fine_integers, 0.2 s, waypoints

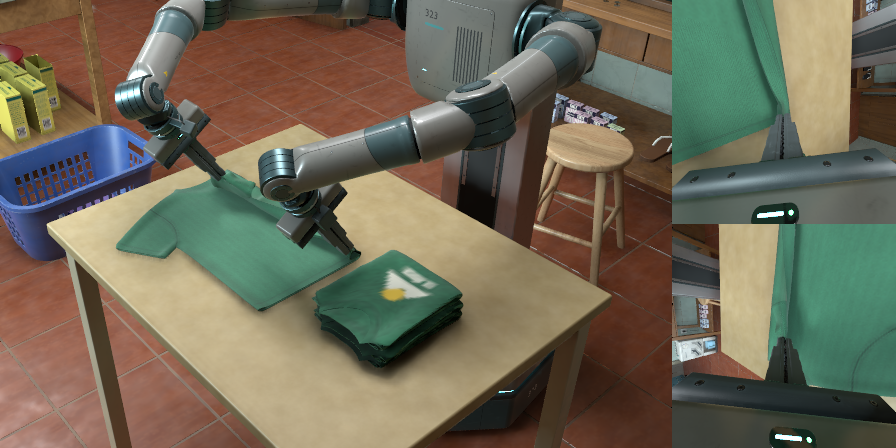R 622 -231 85, -56 8 -83, 82 -11 -56, 2. L 595 93 40, -56 7 -83, -82 11 56, 2. Base. Camera 1534 886 936, -62 -54 -57, -66 75 1
62245,-23141,8462,-19821,-17401,5334,192,59514,9304,3985,17696,-20098,-6124,229,0,0,0

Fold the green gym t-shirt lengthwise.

63983,-23303,6089,-19281,-17060,5936,0,60140,9243,3429,17277,-19578,-6892,14,-1,0,0
